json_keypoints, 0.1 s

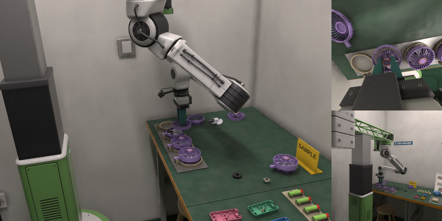R 486 166 89, 0 0 -100, -1 -100 0, 24. Base. Camera 129 -1095 672, 20 90 -38, 97 -24 -4
{"arm": {"points": [485.9, 166.0, 208.5, 486.7, 188.2, 88.6, 486.2, 144.4, 88.5]}, "base": [0.0, 0.0, 0.000]}

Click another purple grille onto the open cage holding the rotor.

{"arm": {"points": [460.2, 165.7, 203.3, 460.4, 181.5, 83.3, 460.1, 150.2, 83.2]}, "base": [0.1, 0.0, 0.000]}
